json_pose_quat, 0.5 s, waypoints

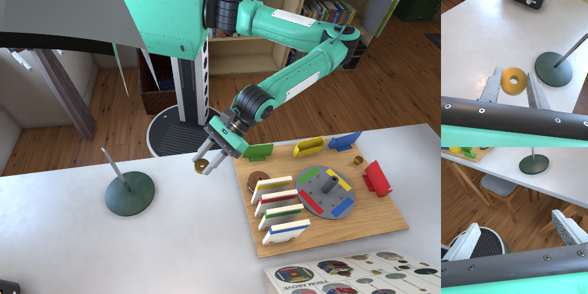R 383 -366 257, 34 79 -51, 91 -41 -4, 110. L 663 315 255, 64 -49 -59, -61 -79 0, 37. Base. Camera 981 427 790, -58 -12 -80, -25 97 3
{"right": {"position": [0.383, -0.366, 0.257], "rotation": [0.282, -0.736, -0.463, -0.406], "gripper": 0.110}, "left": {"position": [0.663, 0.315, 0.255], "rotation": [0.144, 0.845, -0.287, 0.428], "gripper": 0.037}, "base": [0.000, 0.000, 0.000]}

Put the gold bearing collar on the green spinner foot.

{"right": {"rotation": [0.282, -0.735, -0.463, -0.407]}, "left": {"position": [0.684, 0.145, 0.288], "rotation": [0.262, 0.731, -0.509, 0.371], "gripper": 0.000}}
